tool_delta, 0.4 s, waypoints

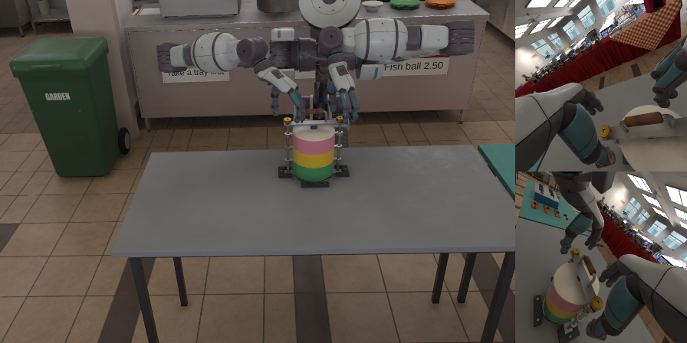R 72 755 1596, 8 99 -7, 70 -11 -71, 90, tips 22 5 153, 34 116 155, 9 114 154. L 257 756 1592, 2 100 -5, -37 6 93, 89, tips 21 -5 153, 34 -113 155, 9 -116 154. Camera 1001, -2 53 85, 100 4 0

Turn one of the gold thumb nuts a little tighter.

R500500504500500500468t500517500i500485500m500482500 L500500502500500500468t500484500i500518500m500518500
